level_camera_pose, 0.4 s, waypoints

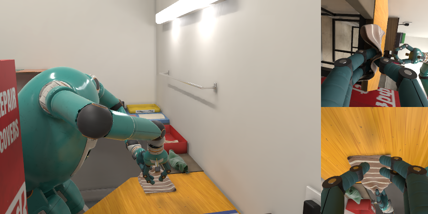R -17 490 1130, 1 92 38, -99 7 -13, 16, tips 0 -17 146, 12 16 146, -12 16 146. L -53 557 1406, 43 22 -88, 9 -98 -20, 0, tips 0 6 147, 12 -5 148, -12 -5 147. Base. Camera 1276, 0 18 98, 100 0 0
R496622532501592538401507487016t500500500i500500500m500500500 L487639601543522412509402480000t500500500i500500500m500500500 B500500500

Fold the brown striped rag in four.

R496623532t500499500 L485636608542528414510404474000t500480489i500518491m500515492
